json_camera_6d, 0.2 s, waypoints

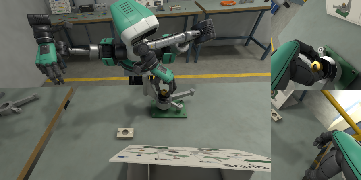R -316 -60 585, 9 72 69, 19 66 -72, 62, tips 15 8 124, 24 85 126, 6 86 125, -10 40 66, -21 39 59. L 131 9 631, 9 72 69, -93 -19 32, 22, tips 15 -29 124, 24 -65 125, 6 -69 126, -10 -40 66, -21 -39 59. Base. Camera 573, -9 -72 -69
{"right": {"position": [-0.316, -0.060, 0.585], "rotation": [0.977, -0.197, 0.081, 0.193, 0.665, -0.722], "gripper": 0.062, "thumb": [0.015, 0.008, 0.124], "index": [0.024, 0.085, 0.126], "middle": [0.006, 0.086, 0.125], "ring": [-0.010, 0.040, 0.066], "little": [-0.021, 0.039, 0.059]}, "left": {"position": [0.131, 0.009, 0.631], "rotation": [-0.362, 0.668, -0.650, -0.927, -0.188, 0.323], "gripper": 0.022, "thumb": [0.015, -0.029, 0.124], "index": [0.024, -0.065, 0.125], "middle": [0.006, -0.069, 0.126], "ring": [-0.010, -0.040, 0.066], "little": [-0.021, -0.039, 0.059]}, "base": [0.000, 0.000, 0.000]}

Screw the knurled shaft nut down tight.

{"right": {"position": [-0.315, -0.061, 0.585], "rotation": [0.977, -0.196, 0.082, 0.194, 0.664, -0.722], "gripper": 0.063, "thumb": [0.015, 0.008, 0.124], "index": [0.024, 0.085, 0.126], "middle": [0.006, 0.086, 0.125], "ring": [-0.010, 0.040, 0.066], "little": [-0.021, 0.039, 0.059]}, "left": {"position": [0.131, 0.008, 0.631], "rotation": [-0.383, 0.665, -0.641, -0.919, -0.202, 0.339], "gripper": 0.006, "thumb": [0.016, -0.041, 0.121], "index": [0.023, -0.059, 0.124], "middle": [0.006, -0.061, 0.124], "ring": [-0.010, -0.040, 0.063], "little": [-0.021, -0.039, 0.057]}, "base": [0.000, 0.000, 0.000]}
